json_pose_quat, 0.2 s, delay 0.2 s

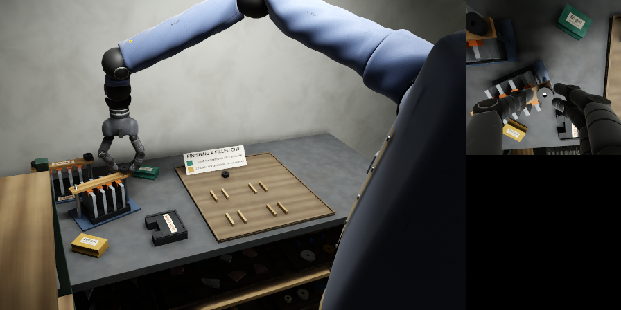R 943 -219 1001, 1 1 -100, -72 -70 -1, 35, tips 0 -29 176, 15 28 178, -15 28 178. Camera 97 611 1654, 41 -78 -46, -87 -49 5
{"arm": {"position": [0.943, -0.219, 1.001], "rotation": [0.004, -0.921, 0.390, -0.002], "gripper": 0.035, "thumb": [0.000, -0.029, 0.176], "index": [0.015, 0.028, 0.178], "middle": [-0.015, 0.028, 0.178]}}

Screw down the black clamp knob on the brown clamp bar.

{"arm": {"position": [0.940, -0.218, 1.000], "rotation": [0.003, -0.999, -0.043, -0.002]}}
